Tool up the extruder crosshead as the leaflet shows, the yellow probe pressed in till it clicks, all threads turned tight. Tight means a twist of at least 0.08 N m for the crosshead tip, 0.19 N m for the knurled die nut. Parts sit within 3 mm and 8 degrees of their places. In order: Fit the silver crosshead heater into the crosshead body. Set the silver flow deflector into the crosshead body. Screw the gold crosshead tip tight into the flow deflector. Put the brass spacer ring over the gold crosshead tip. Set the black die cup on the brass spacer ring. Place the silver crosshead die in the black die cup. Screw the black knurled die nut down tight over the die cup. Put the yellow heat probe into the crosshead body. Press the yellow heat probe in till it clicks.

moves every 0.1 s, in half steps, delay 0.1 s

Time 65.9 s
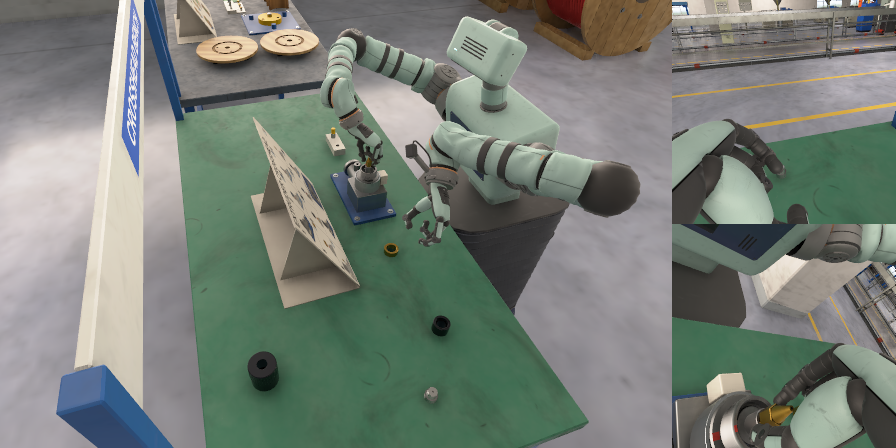C545 R521670480500600500589500454013t516522604i513557605m506537555e510625560 L536649391440574471457500590020t514483590i514438591m505463562e612609382

R504496500499382503500m499500505
R503496501501382502500i500499500m499500502
R503498503501382502500m500500502
R503498503500384504500
R501496504500384504500
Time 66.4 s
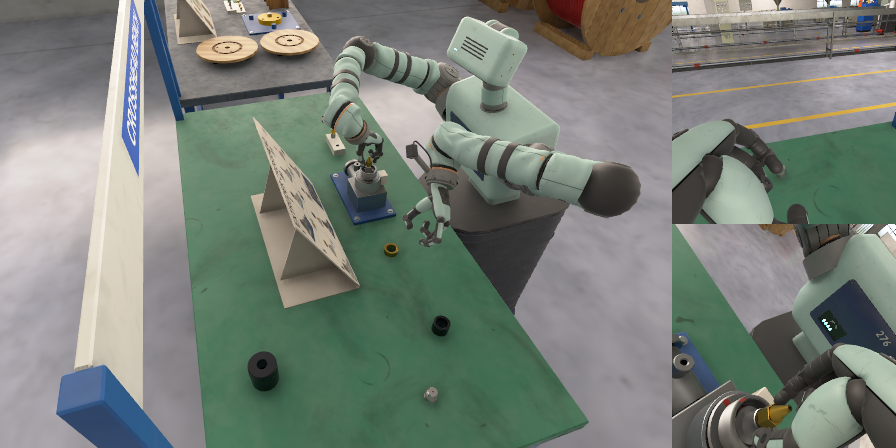C545 R521670480501600499580499560013t513521604i513558605m505537561e516618534 L537649390440574471457500590020t514483590i514438591m505463562e612609382

R500496504501382504500
R500496504501382504500
R500496504499382503500
R500498504499382503500
R500496504499382503500
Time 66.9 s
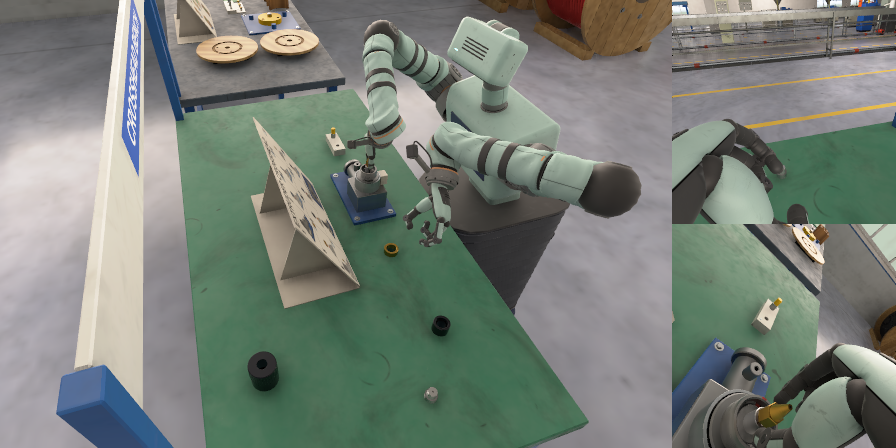C545 R521670480501600499481501598013t513521604i513557605m506537562e529604526 L537649390440574471457500590020t514483590i514438591m505463562e612609382

R501496502500384500500
R501496502500384500500
R501496504500384500500
R501496504498384501500
R501498502498388501500t500502500i500498500
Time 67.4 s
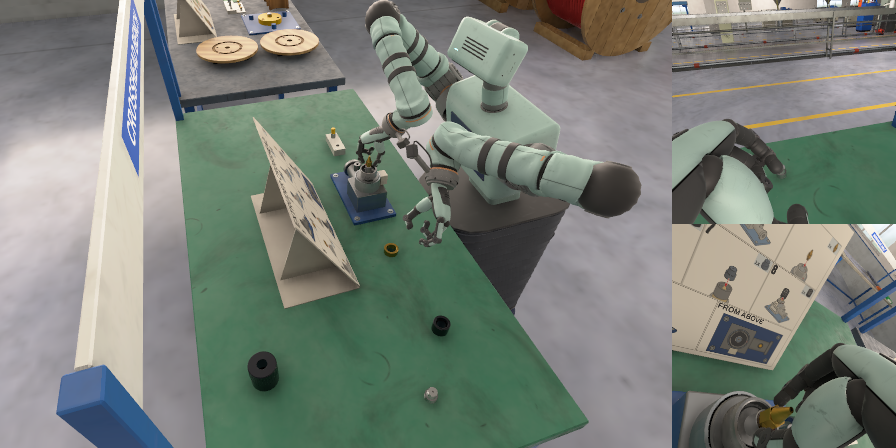C545 R521670480500600500403500525013t513521604i513557605m506537562e529598541 L537649390439574472457500590020t514483590i514438591m505463562e612609382

R501498504500406500500t500504500i500495500
R501498504500430500500
R501496502497462499500t500504500i500495500
Ri500495500
Rt499503500i500495500
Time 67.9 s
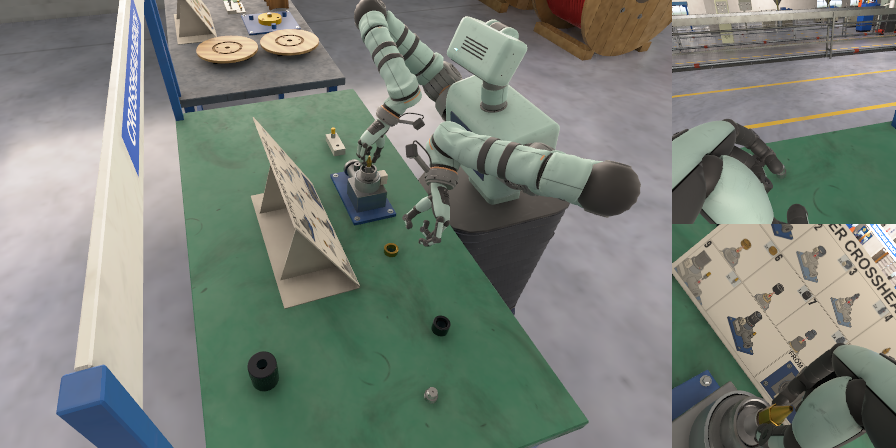C545 R521670480500600500413499450007t513525604i513553605m506537562e523603561 L537649391440574471457500590020t514483590i514438591m505463562e612609382

R503498501500506500500t500504500i500500499
R503498501500526500500t500505499i501493498
R501498502500552500500t502512496i503485495m500500497
R501498502500582500500t503517493i504479492
R503498501501606497500i503481492
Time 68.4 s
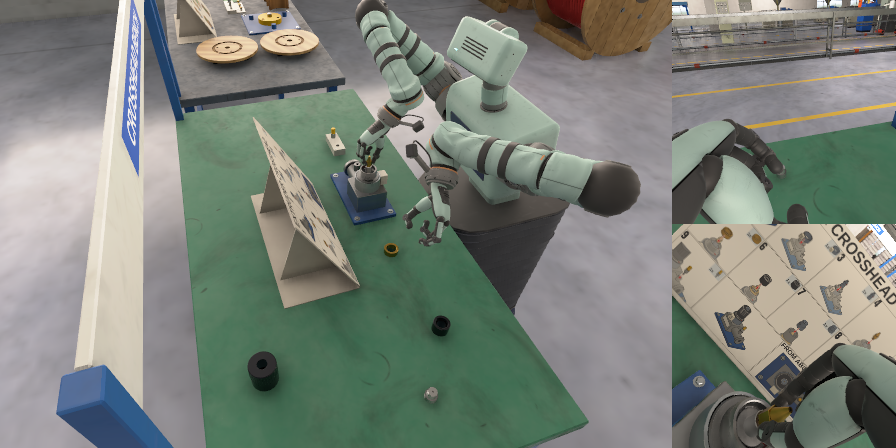C545 R521670480500600499405500468004t512527604i513551606m506537561e524601556 L537649391440574471457500590020t514483590i514438591m505463562e612609382

R503498501500616500500t502518493i503481492m500500497
R503498501501618502500
R503498501500618500500t503518494m500500497
R502498499500618500500
R500498500502618499500t508517494i497481492m500500498
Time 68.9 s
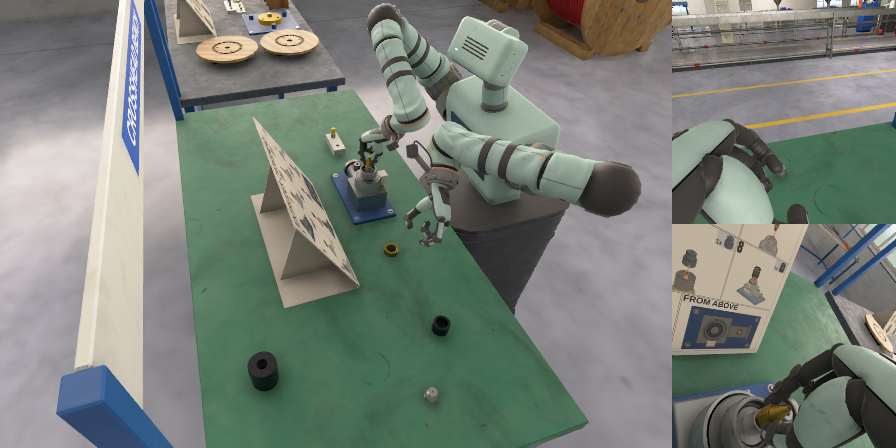C545 R521670480500600499426501568001t509529603i520548605m506537557e530599533 L537649391439574471457500590020t514483590i514438591m505463562e612609382

R501498502500618500500
R501498504500618500500t511517494i499481491m500500498
R503498503500618500500i504480492m500500498
R503498501500616500500e445562523
R501500502499616498500t501517493m500501499
